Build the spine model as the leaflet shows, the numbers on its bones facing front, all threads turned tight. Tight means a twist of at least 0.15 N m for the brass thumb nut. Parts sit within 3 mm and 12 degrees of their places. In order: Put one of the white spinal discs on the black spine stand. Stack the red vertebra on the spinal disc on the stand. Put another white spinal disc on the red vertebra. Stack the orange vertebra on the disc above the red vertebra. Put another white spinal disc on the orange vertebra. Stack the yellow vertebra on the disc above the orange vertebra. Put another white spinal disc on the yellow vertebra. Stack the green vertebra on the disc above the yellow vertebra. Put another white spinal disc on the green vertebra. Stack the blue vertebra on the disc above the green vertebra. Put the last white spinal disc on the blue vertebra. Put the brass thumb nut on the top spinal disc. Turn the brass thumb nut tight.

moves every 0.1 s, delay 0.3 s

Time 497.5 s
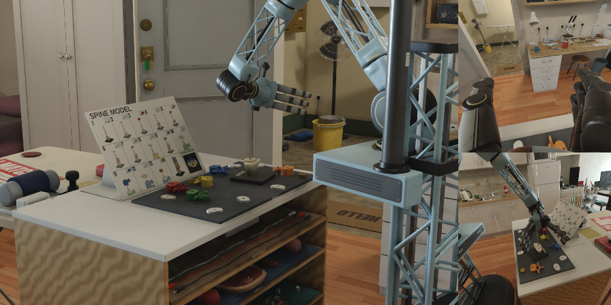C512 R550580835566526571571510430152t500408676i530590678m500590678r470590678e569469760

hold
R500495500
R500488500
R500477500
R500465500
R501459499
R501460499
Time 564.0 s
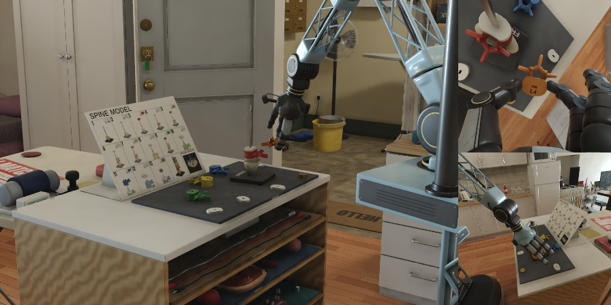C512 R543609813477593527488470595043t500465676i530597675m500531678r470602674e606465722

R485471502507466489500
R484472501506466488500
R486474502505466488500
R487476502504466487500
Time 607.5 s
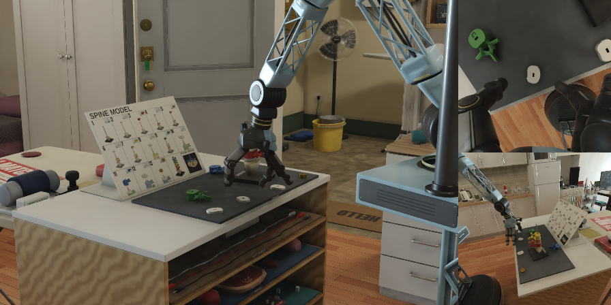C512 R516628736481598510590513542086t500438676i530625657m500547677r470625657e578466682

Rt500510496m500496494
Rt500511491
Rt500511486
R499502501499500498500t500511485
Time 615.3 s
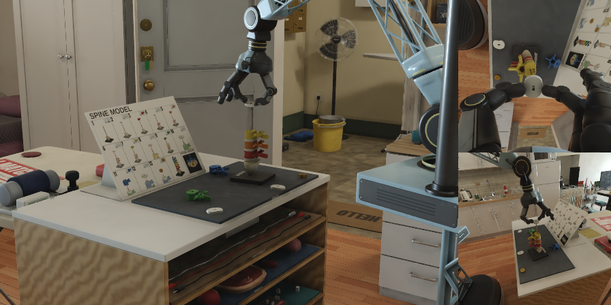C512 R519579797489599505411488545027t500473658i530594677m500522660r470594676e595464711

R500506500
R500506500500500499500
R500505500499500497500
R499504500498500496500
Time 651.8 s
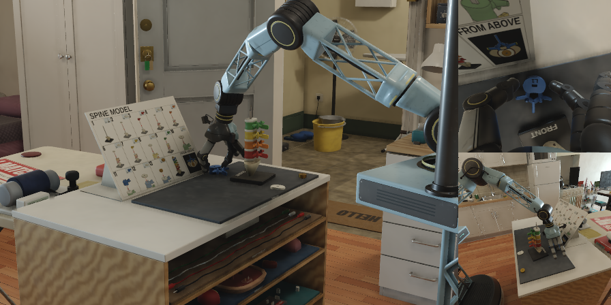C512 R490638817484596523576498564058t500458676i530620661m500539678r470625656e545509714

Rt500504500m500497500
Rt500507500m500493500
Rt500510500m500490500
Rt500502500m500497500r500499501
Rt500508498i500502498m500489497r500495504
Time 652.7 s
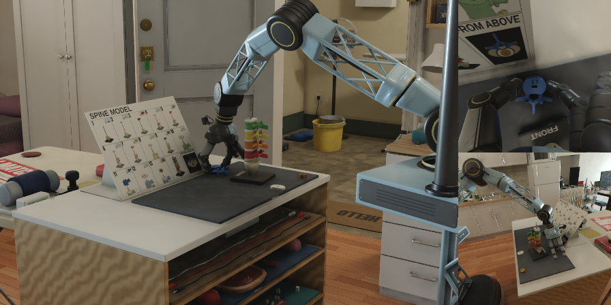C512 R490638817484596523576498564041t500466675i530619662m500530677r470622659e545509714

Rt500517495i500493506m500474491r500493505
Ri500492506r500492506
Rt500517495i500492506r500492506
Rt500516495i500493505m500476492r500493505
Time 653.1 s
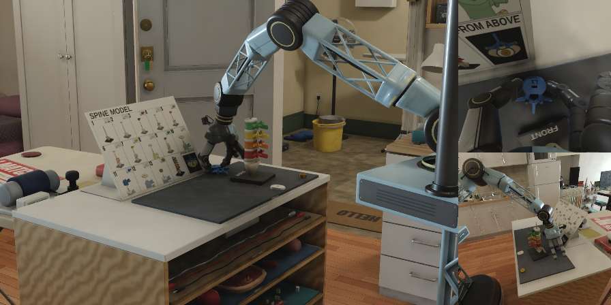C512 R490638817484596523576498564039t500467675i530618663m500529677r470619661e545509714

Rt500515496i500494504m500477493r500492505
Ri500495503m500478493r500492505
R500498500t500517496i500496502m500475492r500493504e498501497
R500493500t500517495i500496502m500474491r500494504
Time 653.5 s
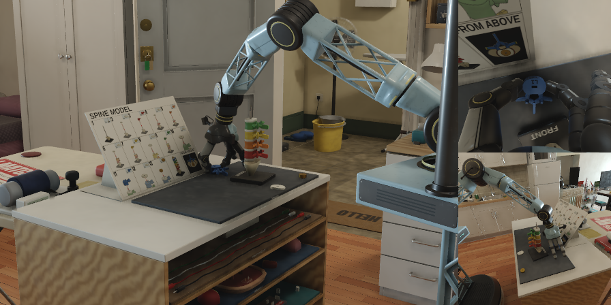C512 R490638817483596523576498564038t500468675i530610669m500529677r470610667e545509714

R499482500i500495503r500494504
R498468501501501500500i500494503r500494503
R499457501502501500500r500493504
R502449502502500501500
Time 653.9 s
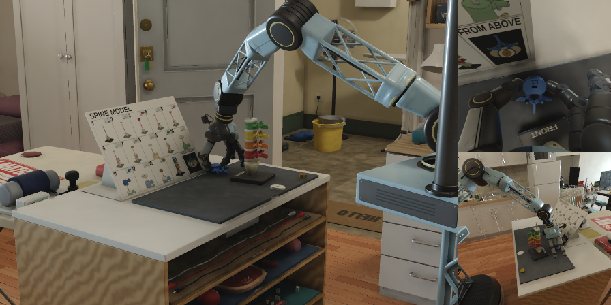C512 R489634817483596523577498564038t500468675i530604672m500529677r470603672e546507712

R511446503502498502500i500497501r500496502
R523448503503496502500
R532452502503494502500i500496501e531462491
R537454501502493501500
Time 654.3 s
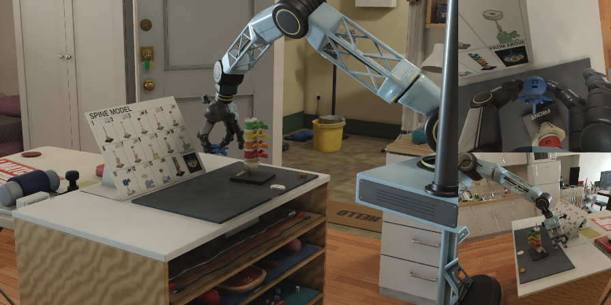C512 R491613818482595526576497565038t500468675i530599675m500529677r470596676e552496707

R539456500501492500500
R540456499500492499500
R541457495499492498500
R542459490499491498500
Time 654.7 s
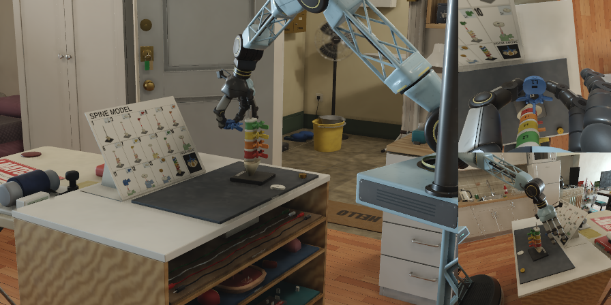C512 R506593818477593527569496572038t500468675i530594676m500529677r470594676e567479704

R542465482497490497500
R540473474496488496500
R531483473496489497500
R521491478497492498500
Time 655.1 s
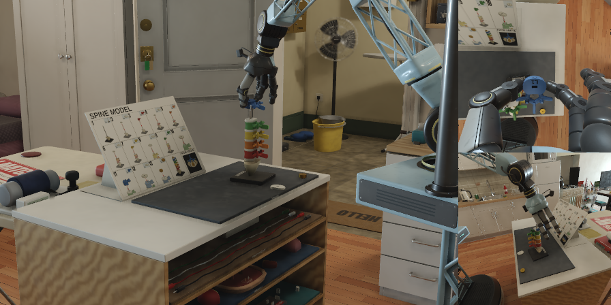C512 R524575813475594523559496581038t500468675i530594676m500529677r470595676e585466700

R511497486497496498500
hold
R500500499
hold
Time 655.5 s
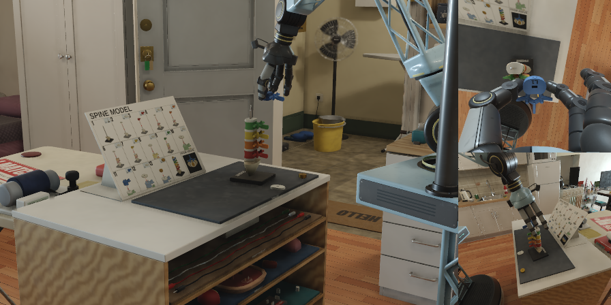C512 R534570804475596516548497588038t500468675i530594676m500529677r470595676e596459695

hold
R493500497e494502497
R484500493e490503495
R475502487500500499500
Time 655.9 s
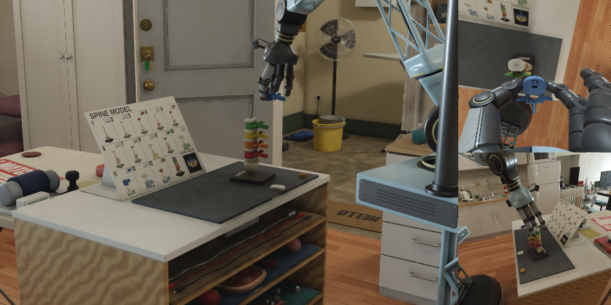C512 R534570803476596515548498588038t500468675i530594676m500529677r470595676e596459696

R470504485
R475505488
R484506492
R493504497
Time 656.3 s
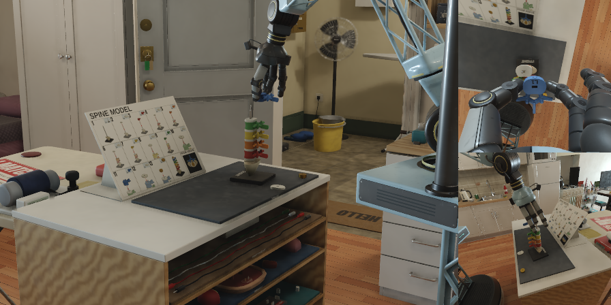C512 R525571799477596515548498588038t500468675i530594676m500529677r470595676e591461693

R498501499
hold
hold
hold
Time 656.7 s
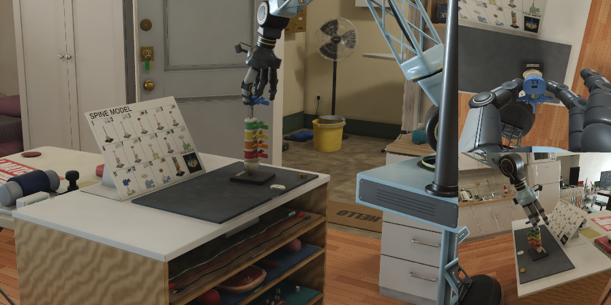C512 R520573797477596515548498588038t500468675i530594676m500529677r470595676e588462692

R500502500
R500503500
R500503500
R501502500
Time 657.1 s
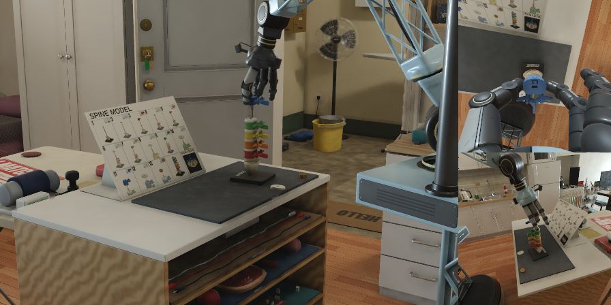C512 R520573797477596515548498588038t500468675i530594676m500529677r470595676e589462693

R501502500
R500503500
R500504500
R500505500
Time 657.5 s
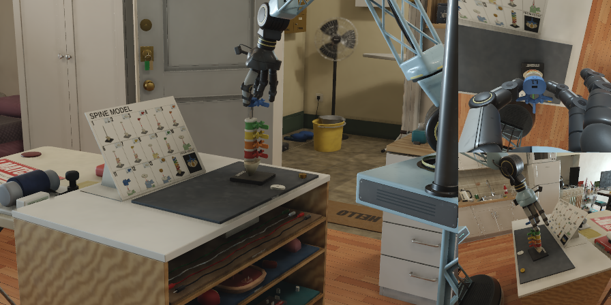C512 R520574797477596515548498588038t500468675i530594676m500529677r470595676e588462693

R501505500
R501504500
R501503500
R501503500
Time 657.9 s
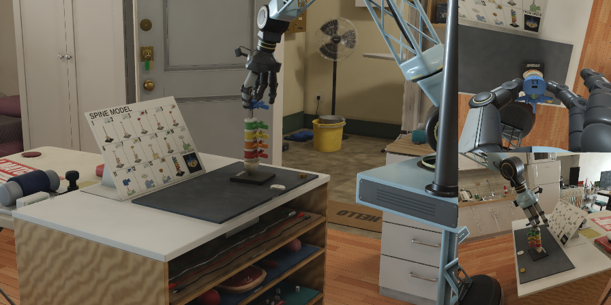C512 R520576797477596515548498588038t500468675i530594676m500529677r470595676e587463693

R501503500
R501503500
R501504500
R500499500
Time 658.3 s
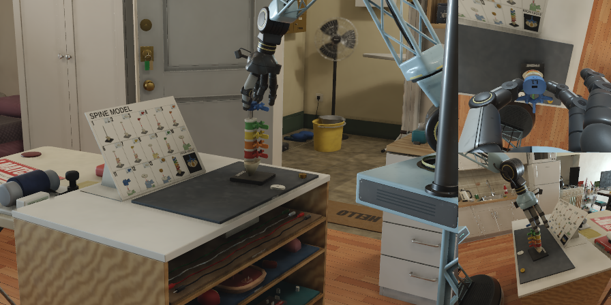C512 R520577797476596515548498588038t500468675i530594676m500529677r470595676e587463694

hold
hold
hold
hold
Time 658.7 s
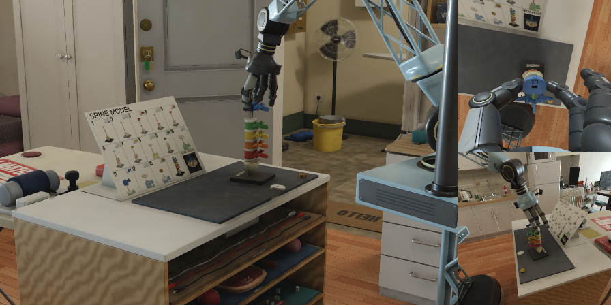C512 R520577797477596515548498588038t500468675i530594676m500529677r470595676e587463694

hold
hold
R500498500499500499500
R500497500499500498500
R500499500
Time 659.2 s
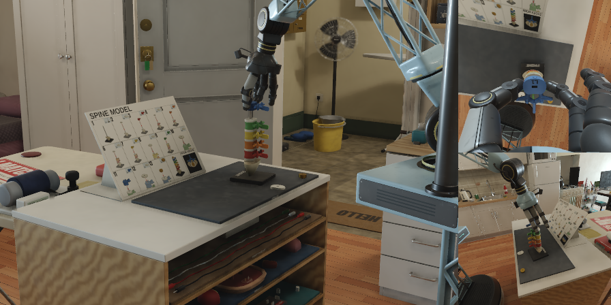C512 R520577797477596515548498588038t500468675i530594676m500529677r470595676e587463694

R500501500
R500502500
R500503500
R500502500
